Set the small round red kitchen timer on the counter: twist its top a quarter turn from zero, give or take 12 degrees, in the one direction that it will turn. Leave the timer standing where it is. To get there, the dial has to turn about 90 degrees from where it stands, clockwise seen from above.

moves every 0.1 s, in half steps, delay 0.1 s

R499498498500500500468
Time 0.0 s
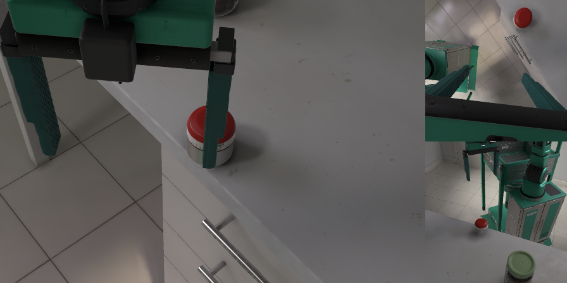C552 R483602326500600500600500494128e384520301

R506502506
R515506521
R527514540
R539522557
R545536570
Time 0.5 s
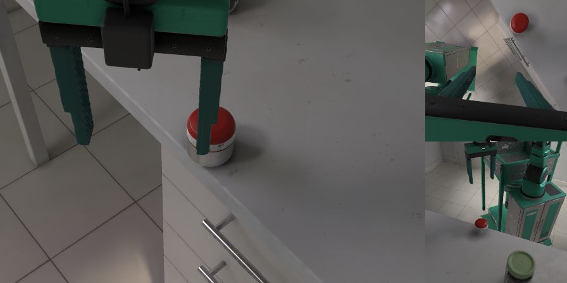C552 R488605334500600499600500494096e390521305

R545546572
R542556569
R538566564
R532566551
R526560538
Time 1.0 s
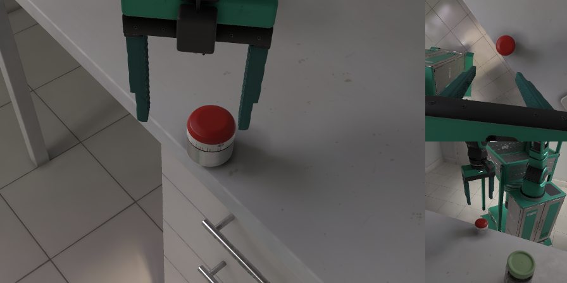C552 R498619351500600499600500494096e403524312

R518548526
R512534517
R507518508
hold
R499500498
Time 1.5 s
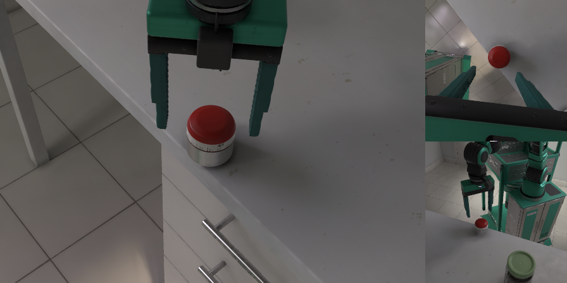C552 R502629357500600499600500494096e411528317

hold
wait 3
R501498496
hold
R501496496
hold
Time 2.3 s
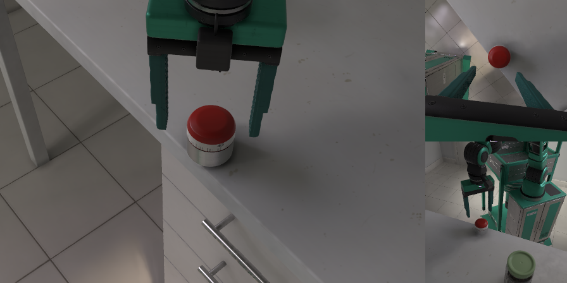C552 R502629357500600500600500494096e411527317

hold
R504516511
R507532523
R507544529
R504546528500500500481
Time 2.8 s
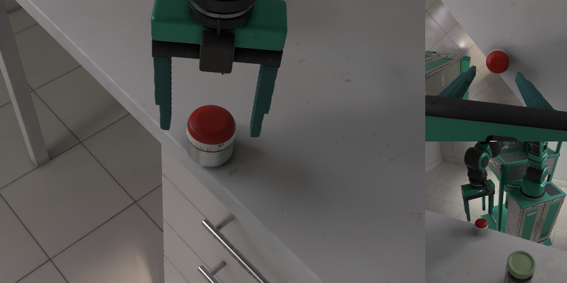C552 R503634360500600500600500493096e413529319

R503540522
R502528514
R501510504
hold
hold
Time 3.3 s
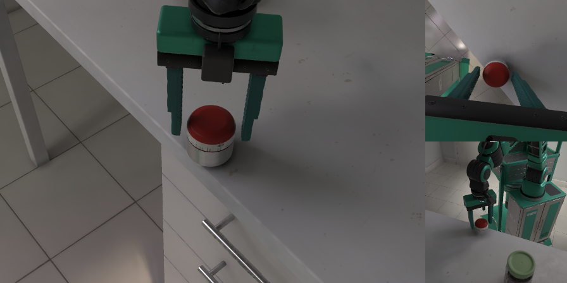C552 R503641365500600499600500494077e417531322

R501500497502500499460
R499500498502500499460
R499500498500500500490
R499500498500500500490
R501500497500500500490
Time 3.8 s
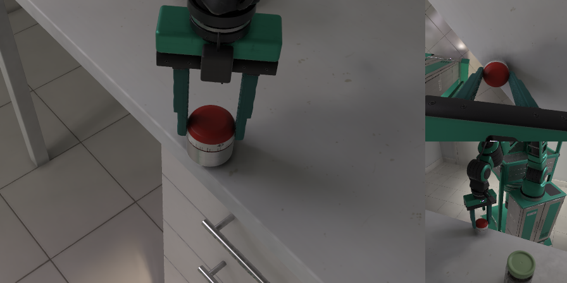C552 R503641365500600500600500494061e417531322

hold
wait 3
R501506497
R501514497500502500500
R501514497500514500500
R501514497500532500500
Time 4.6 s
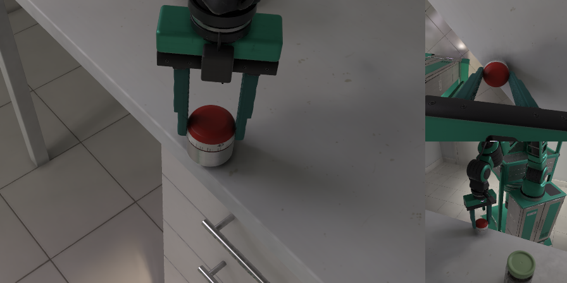C552 R503641365500600500600500493061e417531322

R501514497500556500500
R501514497500574500500
R501514497500588500500
R501514497500596500500
R501514497500600500500
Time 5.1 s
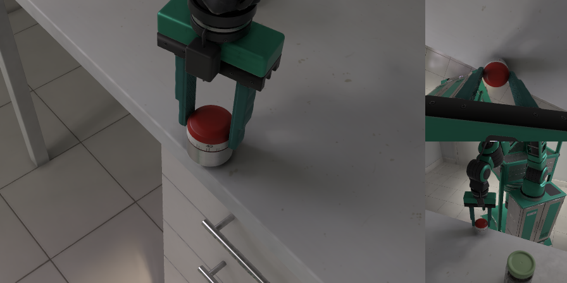C552 R503641365500600500582500442061e418531321

R501514496500602500500e525512499
R501514496500592500500e525512499
R501514496500580500500
R501514496500562500500
R501514496500542500500
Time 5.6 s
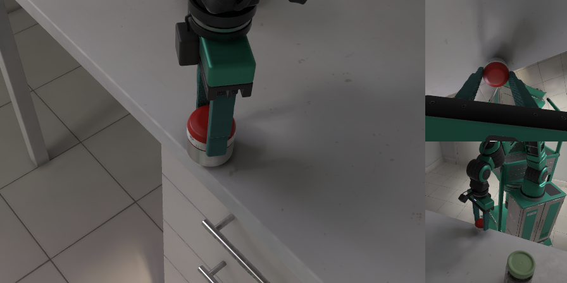C552 R503641365500600500512500401061e420531316

R501508496500522500500
R501500496
hold
hold
hold
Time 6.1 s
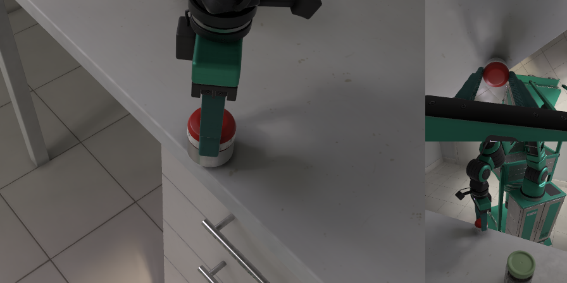C552 R503641365500600500492500400061e420531316

R499498498
hold
hold
hold
R499498498500500500527
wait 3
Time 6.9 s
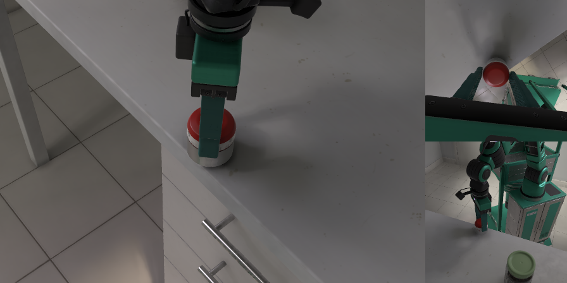C552 R503641365500600500492500400088e420531316

hold
hold
R499492496
R501476496
R500452492
R496426487
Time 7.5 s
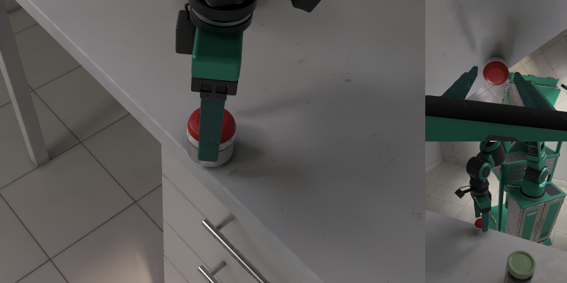C552 R503638364500600500492500400088e419531316

R489408478
R484408467
R482422464
R483444465
R488468474
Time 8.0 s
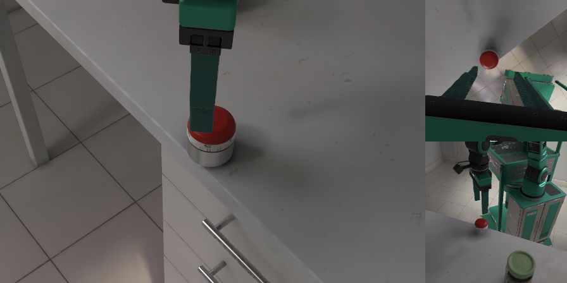C552 R500617358500600500492500400088e410526312

R495486485
R500496494
hold
hold
R499500498
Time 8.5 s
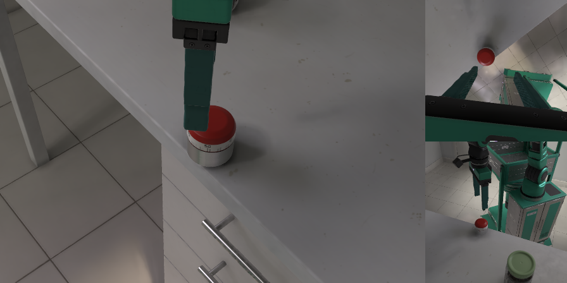C552 R499614356500600500492500400088e407525310

hold
hold
hold
hold
hold
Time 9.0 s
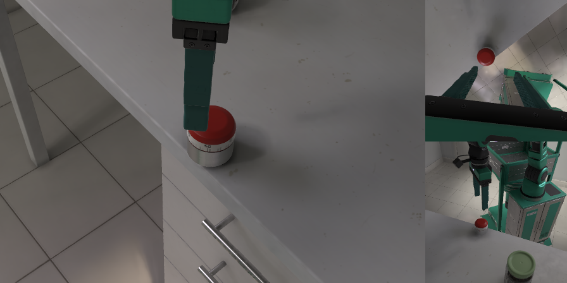C552 R499614356500600500492500400088e407525310

done
